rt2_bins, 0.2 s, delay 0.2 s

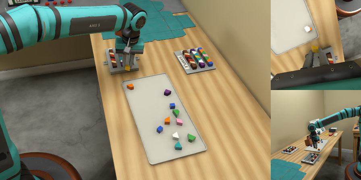R 660 81 77, -10 5 -99, -86 50 11, 18. Camera 215 -580 758, 41 55 -73, 80 -60 0

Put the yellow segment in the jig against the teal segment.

0 138 155 122 129 131 136 225
